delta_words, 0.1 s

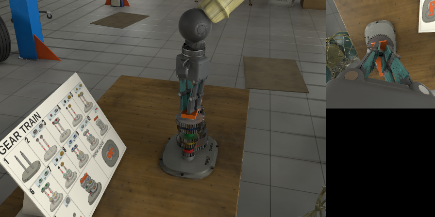R 82 482 909, -1 100 -1, -73 0 68, 15. Base. Camera 688, 0 48 88, 100 -1 0

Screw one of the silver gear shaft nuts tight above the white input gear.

R down 1 near 2 ccw 1 open 14 B500500500
